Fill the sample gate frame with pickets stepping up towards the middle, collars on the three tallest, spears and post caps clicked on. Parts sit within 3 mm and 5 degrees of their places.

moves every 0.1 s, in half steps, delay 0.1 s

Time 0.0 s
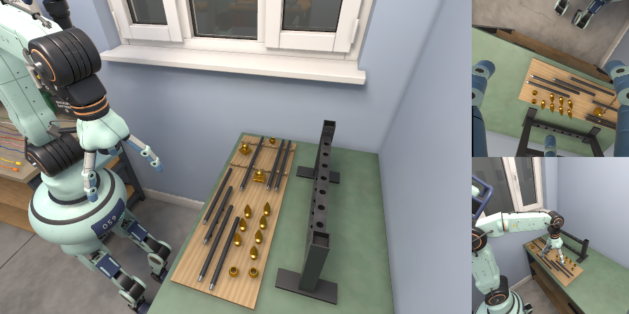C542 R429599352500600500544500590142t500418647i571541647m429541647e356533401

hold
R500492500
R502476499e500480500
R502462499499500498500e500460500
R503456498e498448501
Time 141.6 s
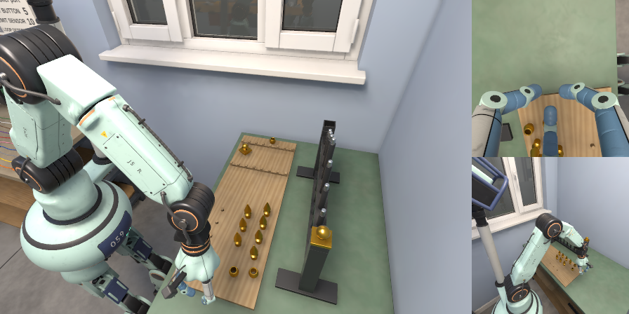C542 R467660307496598479452516586026t500479647i518511647m482510646e415539353

R424528403516566479500
R427526408511564480500
R443518431507550484500
R464512456503532489500
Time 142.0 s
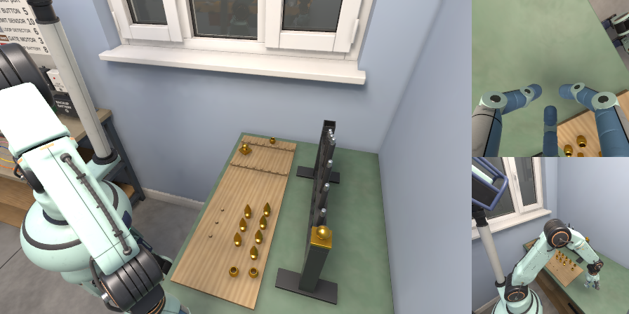C542 R451666287504600491501509600026t500479647i518511647m482510646e409541339

R484506479500514496500
hold
hold
hold
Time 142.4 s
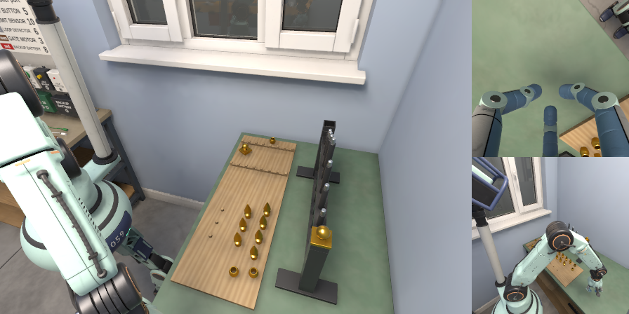C542 R448667283506599492511508599026t500479647i518511647m482510646e407542335

R500500500500500500500
B502502500
B504507500
B507512500
R502498503 B511517500
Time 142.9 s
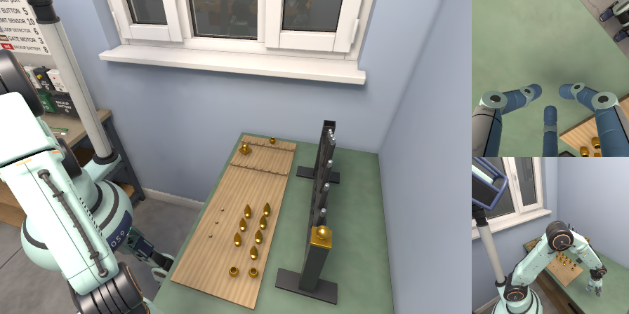C542 R449668284507599492511508599026t500479647i518511647m482510646e408542336

B514521500
B516525500
B518528501
B520531501
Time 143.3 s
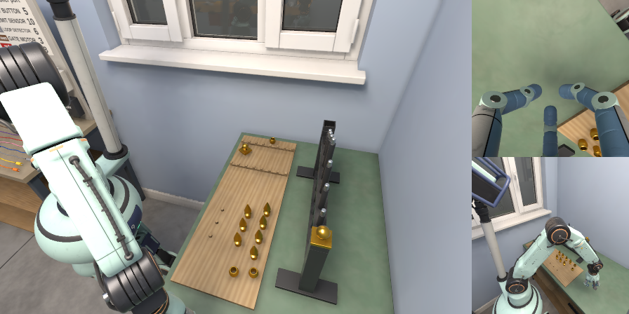C542 R457667290507599492511508599026t500479647i518511647m482510646e416541343

B521533500
B522535500
B523536500
B524537500
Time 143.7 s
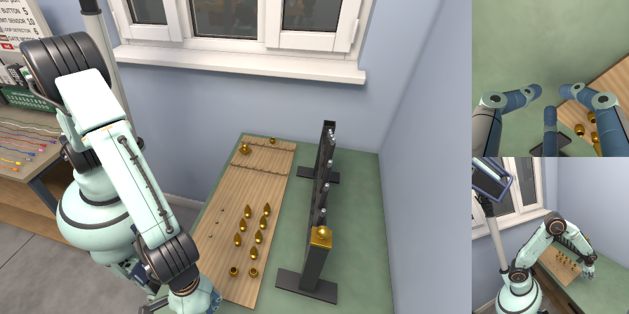C542 R471667301506599492510508599026t500479647i518511647m482510646e429541354

B524536500
B523536501
B522535501
B521533500
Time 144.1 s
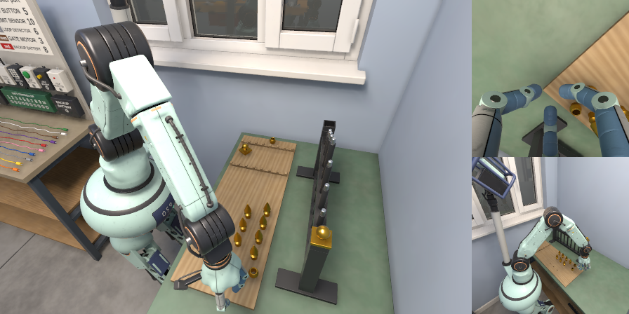C542 R486667313506599491510508599026t500479647i518511647m482510646e444541366

B519530500
B517526500
B515523500
B512519500
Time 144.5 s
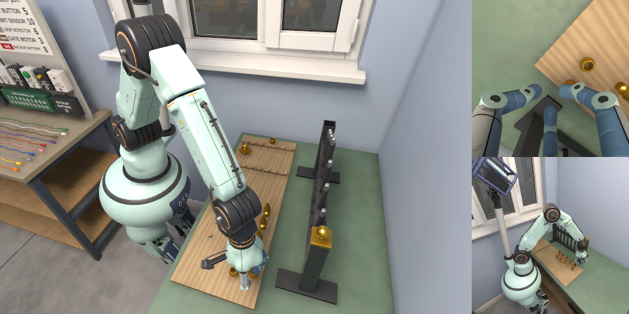C542 R498667324506599491510508599026t500479647i518511647m482510646e457541376

B509515500
B507510500
B504506500
hold
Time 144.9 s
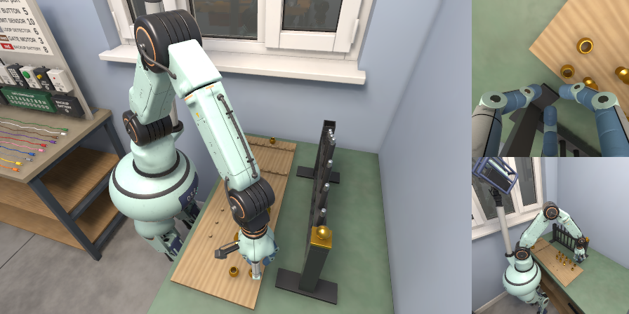C542 R505667329506599491510508599026t500479647i518511647m482510646e463541381

hold
hold
hold
hold
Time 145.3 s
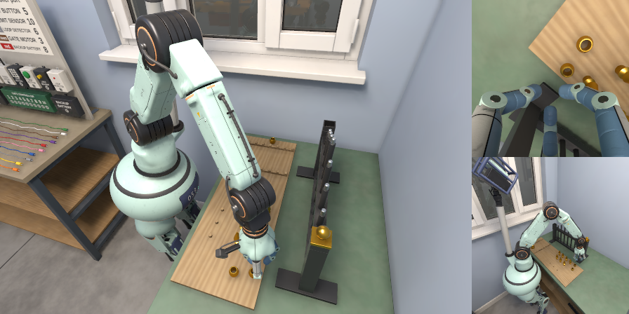C542 R505667329506599492510508599026t500479647i518511647m482510646e463541381

R498510504504508500500t500495500i504502500m496502500
R492522509511520499500
R486538515517534497500i504502500m496502500
R484546521521542497500
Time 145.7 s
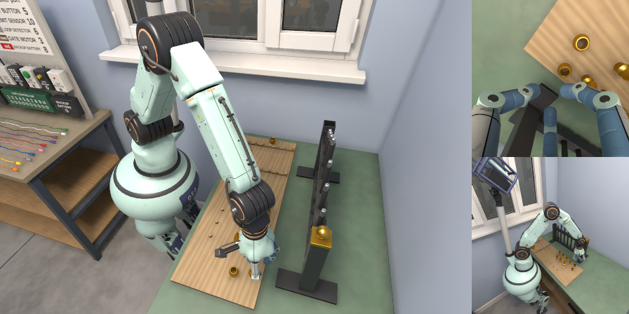C542 R504670330506600495517504598031t500475647i520512647m480512646e464543380

R487540517520538498500
R491526512513526499500
R495512507507512501500
R499504503
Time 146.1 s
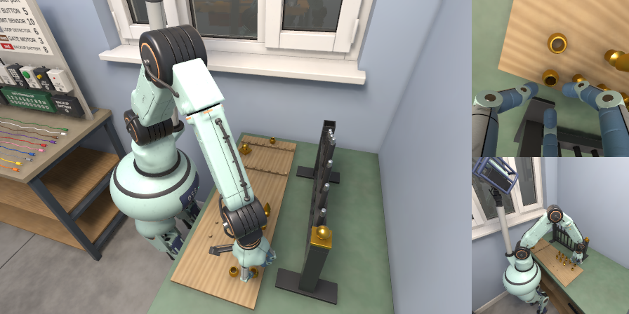C542 R501678334508600506542491590035t500474647i522513647m478513646e465547374

hold
hold
R500508500
R500520500
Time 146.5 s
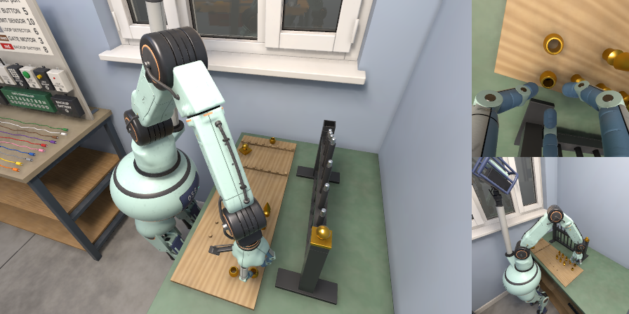C542 R501678334508599507544490589035t500474647i522513647m478513646e466547374

R500532500
R501538502
R501540502
R500534500
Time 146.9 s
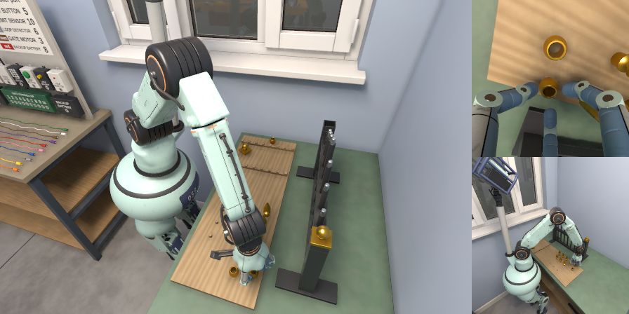C542 R501686334508599507544490589036t500474647i522513647m478513646e468551371

R500526500
R500516500
R500508500
hold
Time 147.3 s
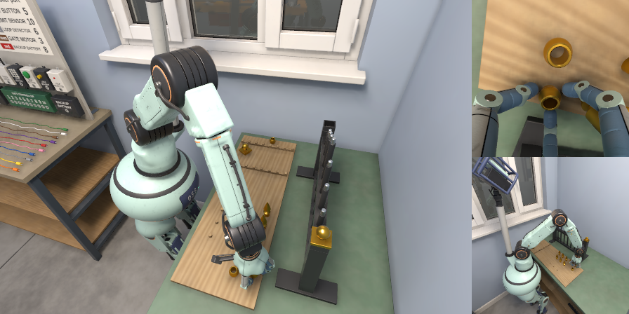C542 R501691334508599507544490589036t500474647i522513647m478513646e470555369

hold
Rt500506500i496497500m504498500
hold
Rt500506500i496498500m504498500
Rt500506500i495498500m504498500
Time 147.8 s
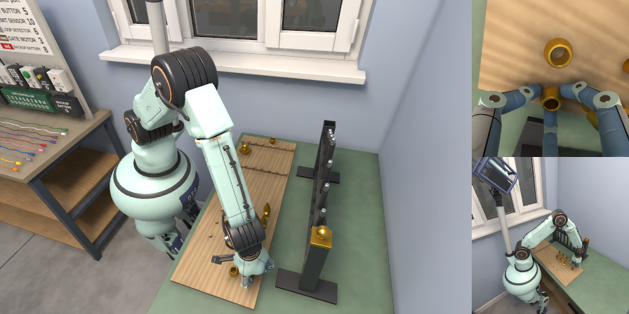C542 R501691334508599507544490589028t500479647i519511647m481511646e470555368

Rt500501500i499500500m504498500
Rt500503498i496498498m503498498
Rt500507496i491494495m508495495
Rt500511495i486491493m513493493
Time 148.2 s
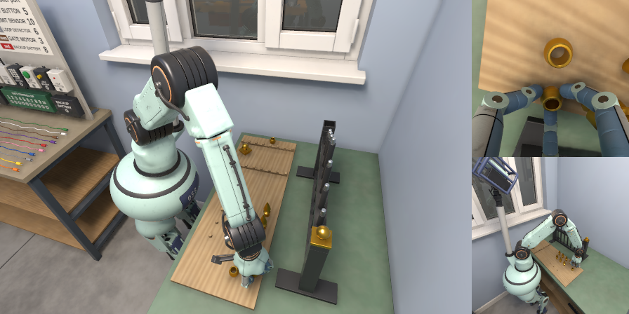C542 R501691334508599507544490589025t500480647i519511647m482510647e470555368

Rt500511495i486491493
Ri486492493
hold
hold
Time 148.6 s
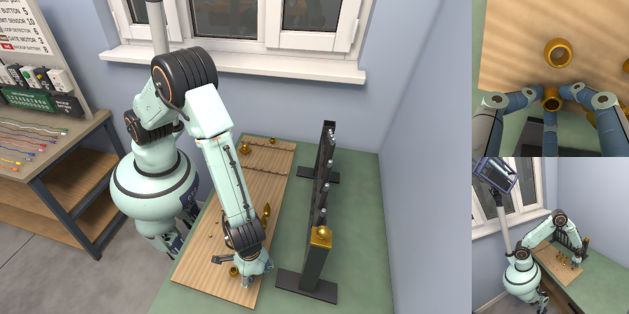C542 R501691334508599507544490589023t500482646i518510646m483510646e470555368

R500494500
R500486500
R503472498500496500500
R509456500499488498500
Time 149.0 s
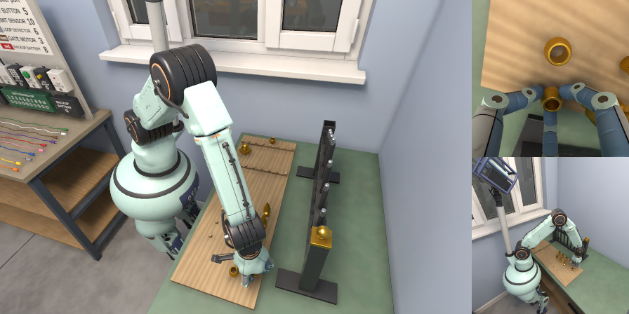C542 R501689334508599507543490590023t500482646i518510646m483510646e470554369

R522432502498478497500
R535416505498468497500
R554406513496462493500
R567402524495460491500
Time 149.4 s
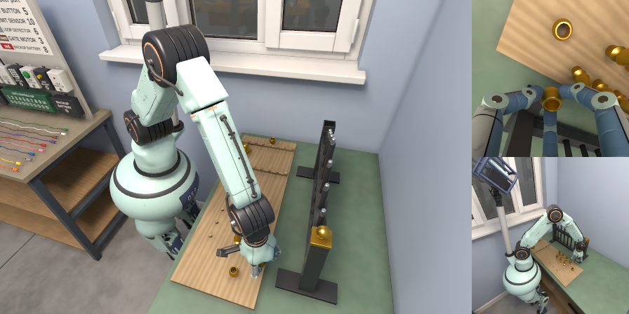C542 R507673335509599507525491596023t500482646i518510646m483510646e466547376

R567400533499468489500
R565398537505478488500
R559394535512494489500
R551394529517512490500
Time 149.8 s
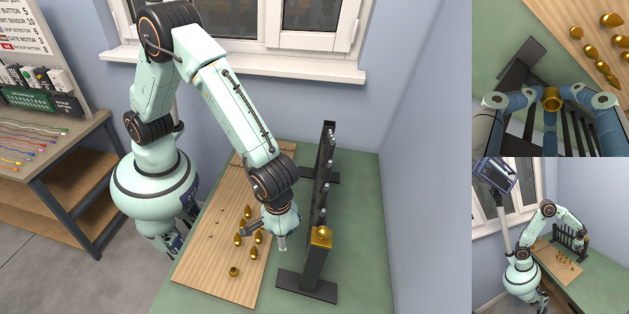C542 R522650342515598509504490599023t500482646i518510646m483510646e463539386

R542392522524530493500
R536392519527546499500
R536398519524556502500
R542402525518558508500i487491493m513495495
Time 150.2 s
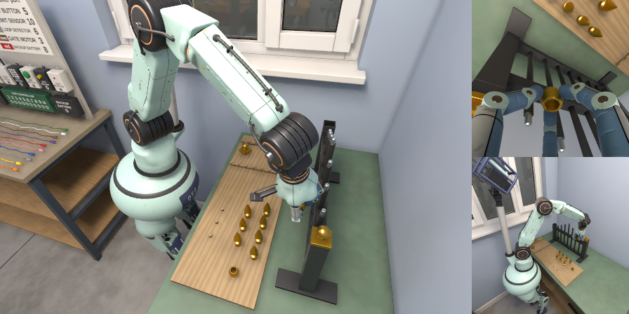C542 R531627348523595520529474592023t500482646i518510646m483510646e459535391

R550410539508550514500
R557422552498538517500
R560436565490530519500
R559450568485524518500
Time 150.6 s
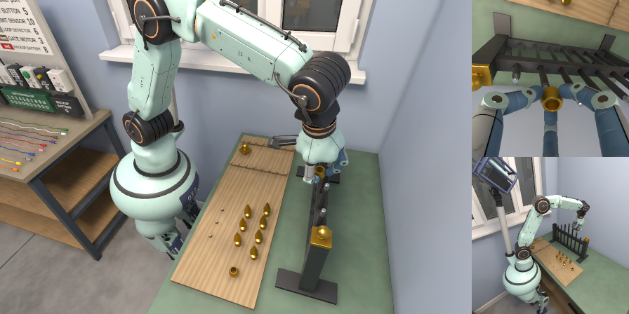C542 R542608357519597515561477576023t500482646i518510646m483510646e460533397

R549476557486518515500
R533500541490516510500
R518512520496510505500
R506514506500504500500
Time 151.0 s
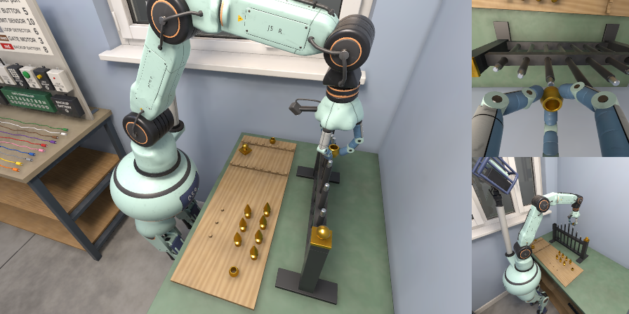C542 R551604368510599503573490568023t500482646i518510646m483510646e466534402

R500510500
hold
R500500500500500500500
hold
hold
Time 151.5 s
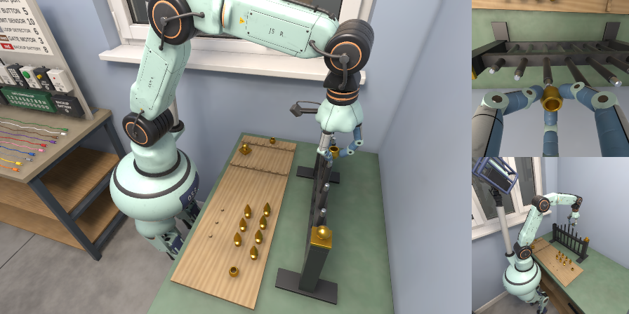C542 R552606368510599503573490567023t500482646i518510646m483510646e466535403

R499504498501500502500
R499510498
R499512498501500502500
R499510498502500503500
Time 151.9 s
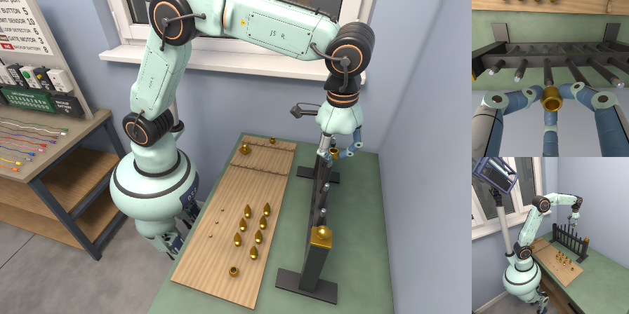C542 R551607368509599504573491567023t500482646i518510646m483510646e467535402

R499510498t500510496i485492493m512493494
R502512499
R500512500
R500510500
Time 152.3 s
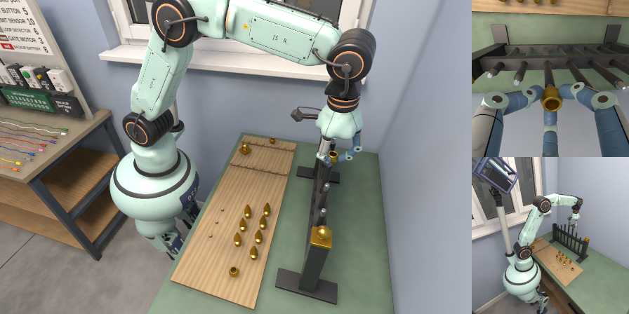C542 R551609368508600505573491567023t500482646i518510646m483510646e468536402

R500510500
R500512500
R500512500
R500510500
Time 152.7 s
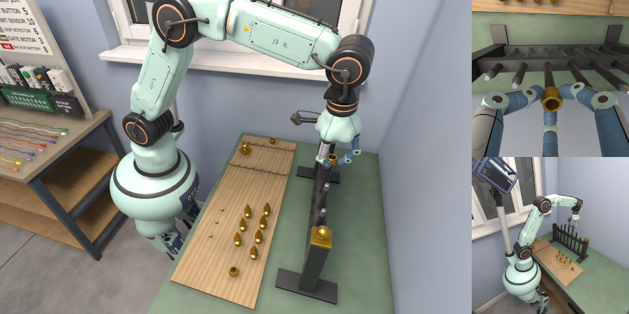C542 R551612368508600505573491567023t500482646i518510646m483510646e468536401

R500510500
R500510500
R500508500
hold
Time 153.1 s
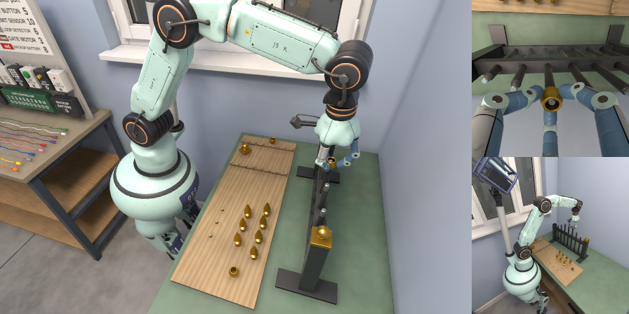C542 R551614368508600505573491567023t500482646i518510646m483510646e469536401

hold
hold
R500512500
R500524500
R500542500
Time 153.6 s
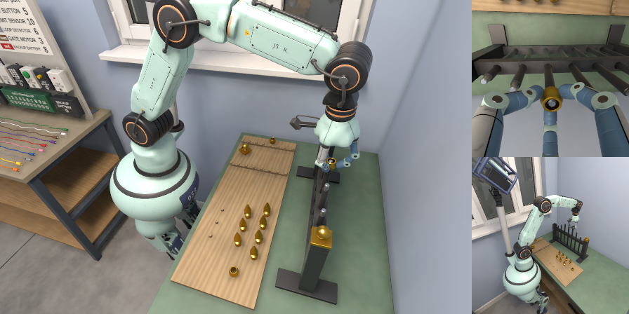C542 R551615368508600505573491567023t500482646i518510646m483510646e469536401

R500554500
R498558501
R498554501
R500544500
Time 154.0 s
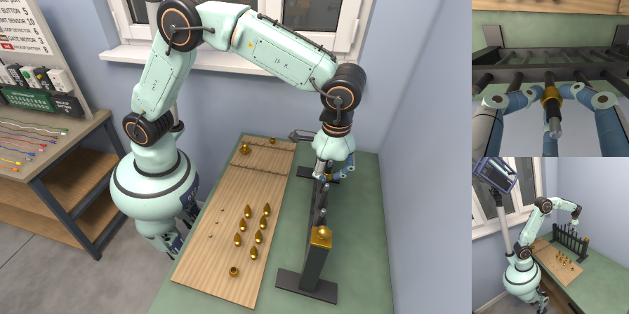C542 R551626368508600505573491567023t500482646i518510646m483510646e471538400

R500532500i485491492m513495494
R500522500
R500514500
hold
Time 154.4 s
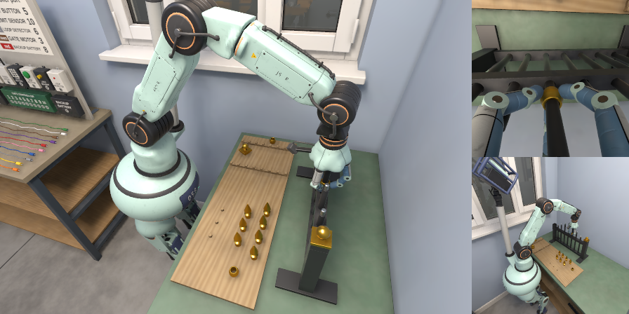C542 R551634368508600505573491567023t500482646i518510646m483510646e473539399

hold
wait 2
Rt500507497i489494495m509496496
Rt500502499i496498499m503498499
Rt500499500i501500500m499501500
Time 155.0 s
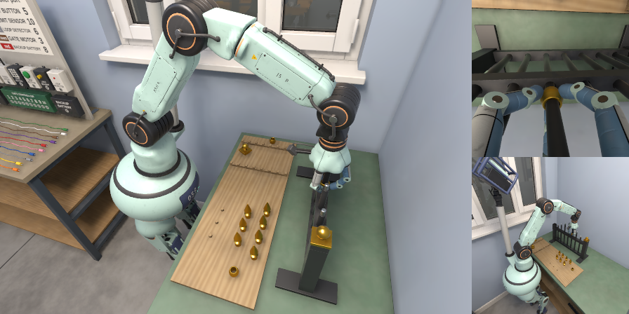C542 R551635368508600505573491567023t500482646i518510646m483510646e473540399

Rt500497500i503501500m497502500
Rt500496500i504502500m496503500
Rm497502500
Rt500496500i501501500
